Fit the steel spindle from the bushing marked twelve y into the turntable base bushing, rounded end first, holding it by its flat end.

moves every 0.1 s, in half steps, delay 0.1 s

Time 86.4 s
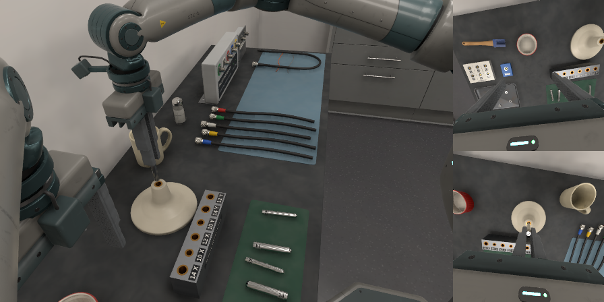C540 R457609374500600500527500596011e523536427 L453595297500600500527500596128e494540224

R502528502
R504532502
R504538500
R502544500
R502546500
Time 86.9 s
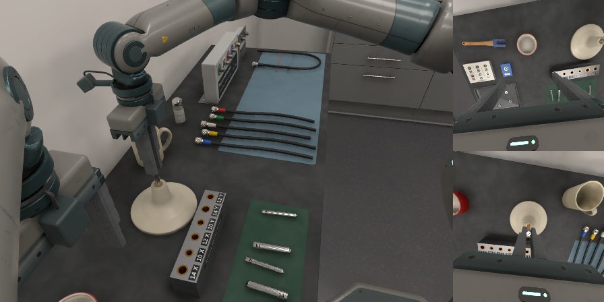C540 R457616374500600500527500596011e523539428 L453595297500600500527500596128e494540224

R502542500
R502534500
R502524500
R502514500
hold
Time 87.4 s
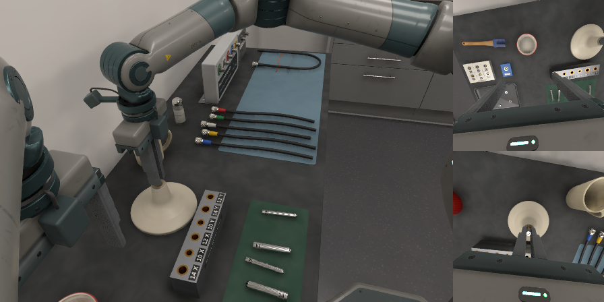C540 R457623374500600500527500596011e522544428 L453595297500600500527500596128e494540224

hold
hold
R502504500500500500527
hold
hold
R502498502
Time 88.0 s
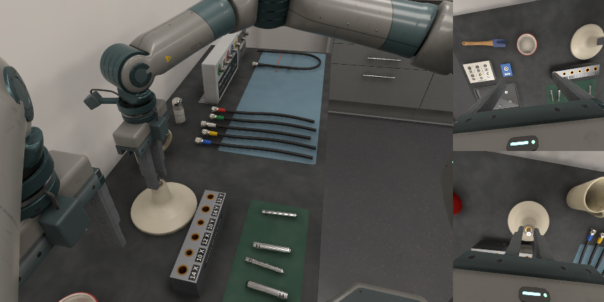C540 R457624374500600500527500596038e522545428 L453595297500600500527500596128e494540224

R504492502
R504478502
R504456502
R504424500
R508396498e510442492
